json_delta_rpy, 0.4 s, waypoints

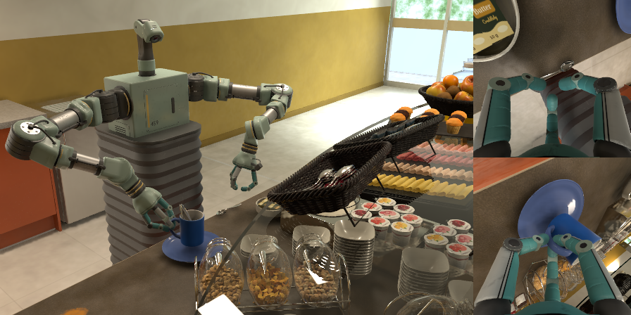R 421 -250 95, 44 42 -79, 59 53 61, 5, tips 0 -14 145, 7 5 146, -7 5 146. L 382 114 86, -5 -37 -93, 22 -91 35, 23, tips 0 20 132, 17 -9 132, -17 -9 132. Camera 1482 -1088 827, -63 69 -35, 74 67 -1

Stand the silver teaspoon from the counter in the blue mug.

{"right": {"position": {"x": -0.1, "y": 0.1, "z": 0.8}, "rotation": {"roll": 0.3, "pitch": -0.3, "yaw": 0.0}, "grip": 0.11, "thumb": {"thumb_x": 0.0, "thumb_y": 22.2, "thumb_z": -13.3}, "index": {"index_x": -21.1, "index_y": -17.0, "index_z": -18.1}, "middle": {"middle_x": 21.2, "middle_y": -19.1, "middle_z": -19.2}}, "left": {"position": {"x": -25.3, "y": 6.6, "z": -29.9}, "rotation": {"roll": 0.0, "pitch": -7.2, "yaw": -9.9}, "grip": 0.18, "thumb": {"thumb_x": 0.0, "thumb_y": 0.2, "thumb_z": 0.4}, "index": {"index_x": 1.8, "index_y": -0.8, "index_z": 0.8}, "middle": {"middle_x": -1.8, "middle_y": -0.7, "middle_z": 0.7}}}
